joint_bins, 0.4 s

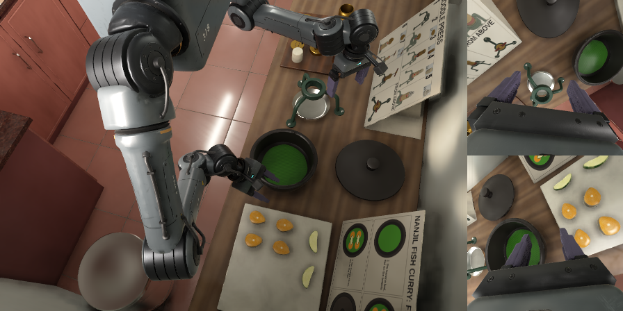R joints 23 46 -118 112 64 -53 -110, 235 -187 136, 59 5 -81, -23 -95 -22, 58. L joints -1 6 -22 110 40 -107 118, 390 156 242, 0 -12 -99, -72 -69 8, 94. Torso joints 677. Base. Camera 337 -529 1120, -22 39 -90, 95 28 -11

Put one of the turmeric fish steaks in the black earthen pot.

141 140 112 112 121 157 105 157 128 128 128 128 128 128 128 255 129 128 128 128
